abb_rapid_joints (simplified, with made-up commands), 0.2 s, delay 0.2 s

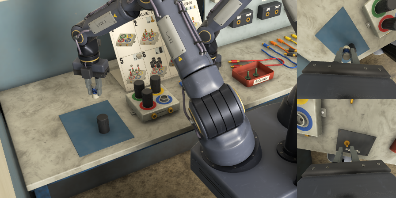R joints -32 49 -12 104 -16 37 23, 426 -38 79, 0 0 -100, 25 -97 0, 24. L joints -15 49 -51 79 21 59 104, 538 351 142, 0 0 -100, -71 -70 0, 23. Torso joints 527. Base. Camera -525 679 860, 73 -37 -57, -48 -88 -5
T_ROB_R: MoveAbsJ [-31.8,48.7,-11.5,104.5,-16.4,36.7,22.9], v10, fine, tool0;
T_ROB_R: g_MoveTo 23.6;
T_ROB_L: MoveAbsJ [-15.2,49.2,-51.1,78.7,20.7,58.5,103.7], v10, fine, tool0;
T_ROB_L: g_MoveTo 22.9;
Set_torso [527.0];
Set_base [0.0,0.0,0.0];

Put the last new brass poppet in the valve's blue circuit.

T_ROB_R: MoveAbsJ [-30.9,51.7,-11.9,104.5,-16.7,33.5,23.0], v100, fine, tool0;
T_ROB_L: g_MoveTo 0.0;
